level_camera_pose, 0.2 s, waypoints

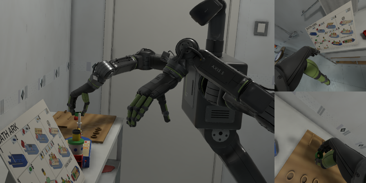R -223 513 1912, -1 100 0, -98 -1 19, 26, tips 16 28 124, 21 68 125, 4 68 126, -12 79 122, -28 81 109. L 54 345 1255, 1 100 0, 91 0 42, 96, tips 15 12 123, 21 -106 124, 4 -106 125, -13 -107 122, -28 -104 102. Base. Camera 613, 1 21 98, 100 -6 0
R444628728499600500402499519026t500500500i500500500m500500500r500500500l500500500 L514586564501600500591500542096t500500500i500500500m500500500r500500500l500500500 B500500500

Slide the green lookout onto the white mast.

R446621715500600501402500519011t499507498i500499500m501495498 L513586564501600500591500542096
